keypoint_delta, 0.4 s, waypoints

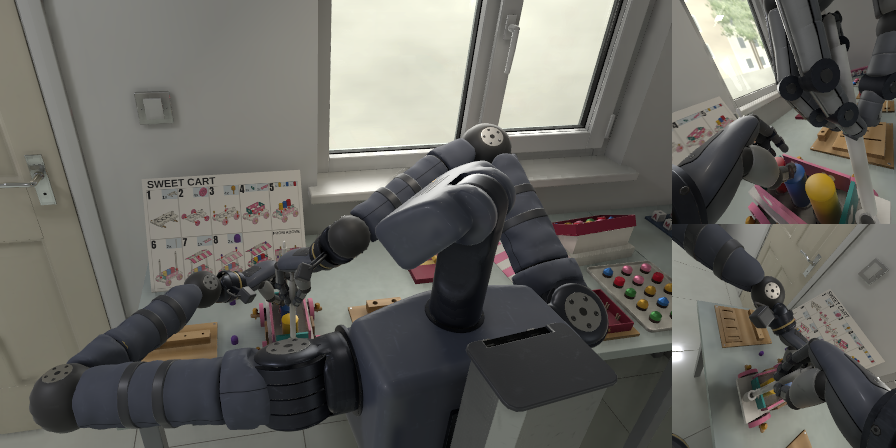R -72 654 766, -6 100 4, -82 -7 56, 2, tips 15 37 124, 23 52 124, 7 56 125, -10 43 56, -22 42 51. L -87 732 870, 55 81 21, -42 48 -77, 8, tips 15 -31 124, 15 -65 125, 7 -43 75, -10 -40 66, -22 -39 60. Base. Camera 868, 1 53 85, 100 -2 0

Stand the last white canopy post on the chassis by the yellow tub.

R500512502496500503503501497t500512496i499496498m499492496r500500500l501499501 L500507501494507488506493511t494515501i500500500m500500500r500500500l500500500 B500500500
